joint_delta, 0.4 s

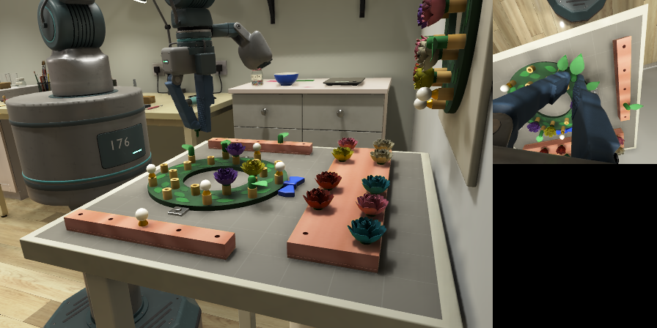R joints 8 29 121 1 30 13, 483 -65 876, 0 1 -100, 38 93 1, 10. Torso joints 165. Camera 942 -617 1024, -52 80 -31, 84 53 -5

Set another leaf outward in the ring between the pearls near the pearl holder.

R566533432490536063497
